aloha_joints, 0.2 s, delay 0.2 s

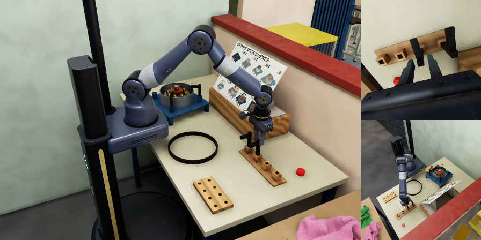R joints 42 56 69 1 54 -38, 469 -365 123, 2 0 -100, 7 100 0, 32. Torso joints 583. Base. Camera -369 -1248 965, 39 76 -53, 88 -47 -2
[0.732, 0.983, 1.202, 0.014, 0.940, -0.668, 0.29, 0.583, 0.000, 0.000, 0.000]

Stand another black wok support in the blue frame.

[0.731, 1.014, 1.202, 0.014, 0.908, -0.666, 0.29, 0.583, 0.000, 0.000, 0.000]
